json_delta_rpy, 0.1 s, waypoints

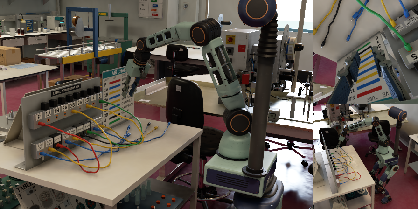R 612 -146 234, 43 -20 -88, 43 90 0, 30. Base. Camera -333 1477 678, 42 -87 -26, -89 -44 3

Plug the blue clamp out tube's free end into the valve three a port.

{"arm": {"position": {"x": -18.0, "y": -53.6, "z": -10.0}, "rotation": {"roll": -0.4, "pitch": 0.3, "yaw": -8.0}}, "base": {"forward": 0.2, "left": -0.1, "turn_left": 0.0}}
